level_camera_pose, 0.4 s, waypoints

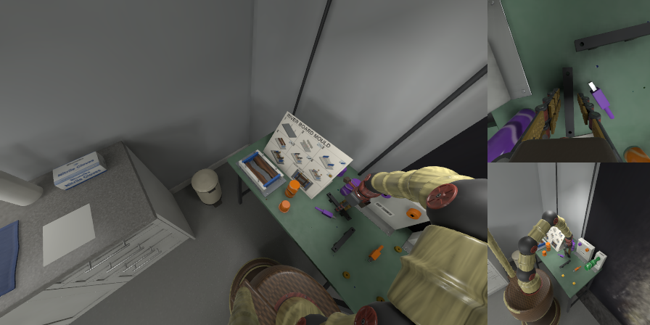R 509 838 272, -1 100 -1, -90 -1 -44, 38. Base. Camera 878, 0 83 55, 100 0 0
R627710318499600499410499456038 B500500500

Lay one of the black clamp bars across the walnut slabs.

R627712318499600499410499456038
